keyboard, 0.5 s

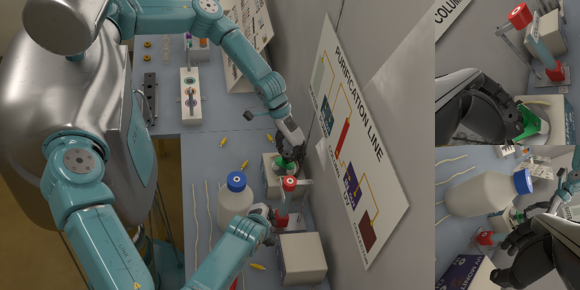R 137 967 520, 47 88 0, 0 0 100, 36, tips 15 21 125, 21 72 126, 4 71 125. L 213 999 794, 0 100 0, -72 0 69, 22, tips 15 -25 125, 21 -62 126, 4 -61 126. Base. Camera 1146, 0 77 64, 100 -1 0

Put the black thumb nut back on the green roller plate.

L> e28 x15
